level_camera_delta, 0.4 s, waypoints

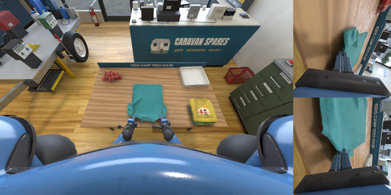R 127 828 279, -11 61 78, -8 -79 61, 6. L -109 828 279, 11 62 78, 9 -79 61, 3. Base. Head 0 60. Camera 870, 0 87 50, 100 0 0

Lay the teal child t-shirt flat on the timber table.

R501515500499499500498 L502516499500500500502 B500500500 E501500
